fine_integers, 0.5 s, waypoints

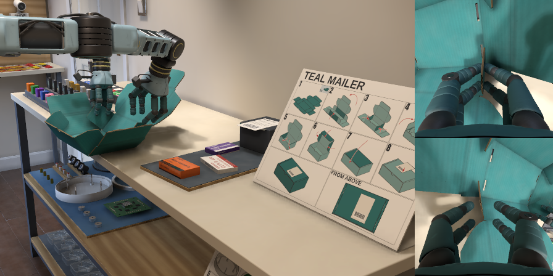R 553 -12 922, -24 31 -92, -36 85 38, 32, tips 19 -24 131, 19 25 131, -19 24 131, -19 -24 131. L 505 247 884, -12 -21 -97, -1 98 -22, 0, tips 19 6 131, 19 -8 130, -19 -8 131, -19 5 130. Base. Camera 19 -1390 1275, 46 85 -28, 88 -48 -1
55311,-1201,92214,6052,-28563,-5355,3233,1860,-2391,13116,1857,2462,13125,-1857,2443,13134,-1857,-2421,13115,50454,24656,88377,-38,-30005,3275,0,1863,558,13060,1857,-762,13047,-1857,-827,13054,-1857,508,12953,0,0,0

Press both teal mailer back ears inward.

54258,-269,88266,5957,-28590,-5160,2181,1861,-1885,13125,1857,1939,13124,-1857,1921,13123,-1857,-1907,13108,50455,24659,88177,-35,-29995,3288,0,1856,-837,12348,1857,1311,11905,-1857,1309,11912,-1857,-1243,11926,1,3,3
